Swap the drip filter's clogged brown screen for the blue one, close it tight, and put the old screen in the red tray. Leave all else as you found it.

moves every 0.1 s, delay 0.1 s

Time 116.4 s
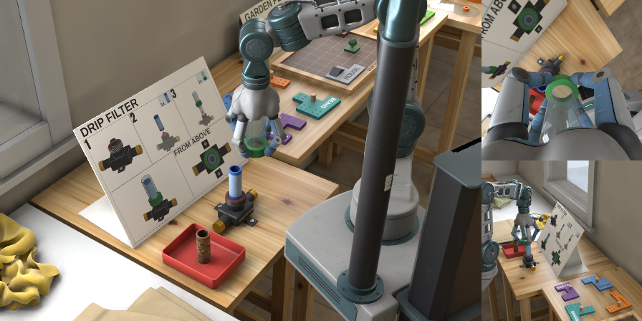C537 R505728568501600500584500446051t500465656i535500657m500535657r465500657e575641568

R477507487500485501500
R486510493500492501500
R494511497500496501500
R499508499e499504497
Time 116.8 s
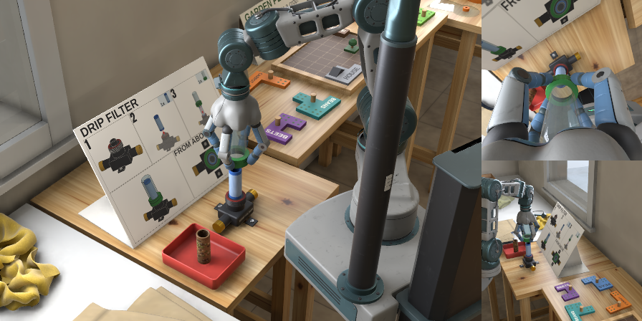C537 R496732563500600500593500464051t500465656i535500657m500535657r465500657e563642568

hold
R501500500
hold
hold
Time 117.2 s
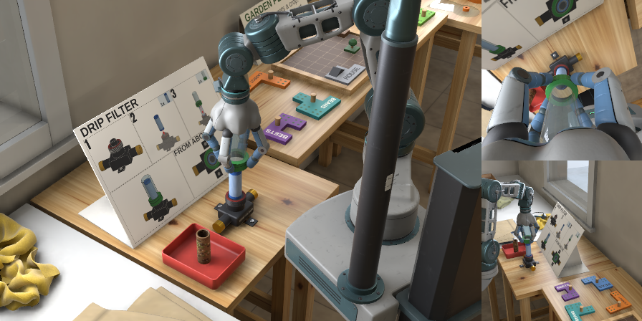C537 R496733563500600500593500464051t500465656i535500657m500535657r465500657e563643567

hold
hold
hold
R501499500
hold
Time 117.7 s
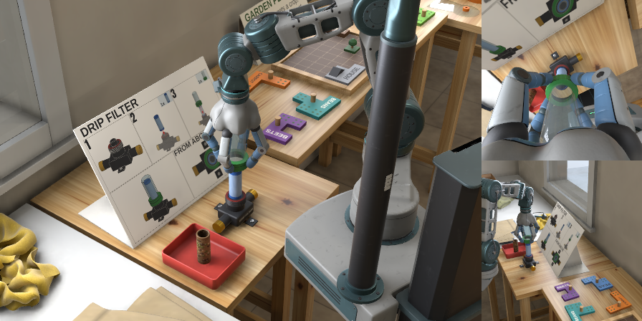C537 R496733562500600500593500464051t500465656i535500657m500535657r465500657e564643567

hold
hold
R500504500500499500500
R500510500500498500500
R500518500500496500500
